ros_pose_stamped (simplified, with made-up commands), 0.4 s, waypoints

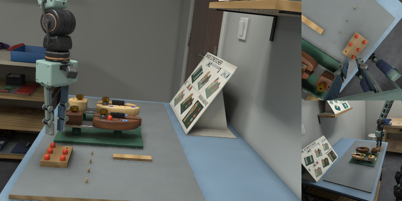R 382 -91 892, 1 1 -100, -63 -78 -1, 29. Base. Camera 546 -1031 1229, 9 96 -25, 99 -7 10
pose: {position: {x: 0.3819, y: -0.0906, z: 0.8919}, orientation: {x: -0.943, y: 0.333, z: -0.004, w: 0.004}}
gripper: {position: 0.0288}
base: {forward: 0.0000, left: 0.0000, turn_left: 0.000}

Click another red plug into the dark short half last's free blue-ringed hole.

pose: {position: {x: 0.3758, y: -0.0922, z: 0.8779}, orientation: {x: -0.943, y: 0.334, z: -0.002, w: 0.003}}
base: {forward: 0.0000, left: 0.0004, turn_left: 0.000}
